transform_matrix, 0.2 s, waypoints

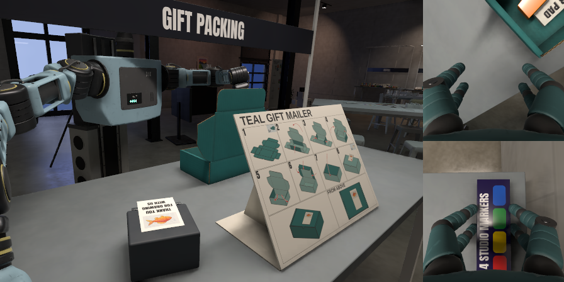R 543 -694 25, 46 -21 -87, -42 -91 0, 47, tips 19 -32 131, 19 31 131, -19 35 131, -19 -35 131. L 457 264 120, 29 0 -96, -91 -32 -27, 88, tips 19 52 131, 19 -52 131, -19 -52 131, -19 52 131. Base. Camera 787 -763 349, -42 87 -26, 89 45 3
right matrix: 0.787 -0.416 0.455 0.543 -0.360 -0.909 -0.209 -0.694 0.501 0.001 -0.866 0.025; gripper: 0.047; thumb: 0.019 -0.032 0.131; index: 0.019 0.031 0.131; middle: -0.019 0.035 0.131; ring: -0.019 -0.035 0.131
left matrix: 0.303 -0.908 0.290 0.457 -0.949 -0.316 0.000 0.264 0.092 -0.275 -0.957 0.120; gripper: 0.088; thumb: 0.019 0.052 0.131; index: 0.019 -0.052 0.131; middle: -0.019 -0.052 0.131; ring: -0.019 0.052 0.131
base: 0.000 0.000 0.000

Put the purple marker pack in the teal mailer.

right matrix: 0.790 -0.413 0.452 0.543 -0.357 -0.911 -0.208 -0.694 0.498 0.003 -0.867 0.061; index: 0.019 0.032 0.131; middle: -0.019 0.022 0.129; ring: -0.019 -0.020 0.129
left matrix: 0.302 -0.908 0.289 0.457 -0.949 -0.314 0.006 0.264 0.086 -0.276 -0.957 0.119; gripper: 0.089
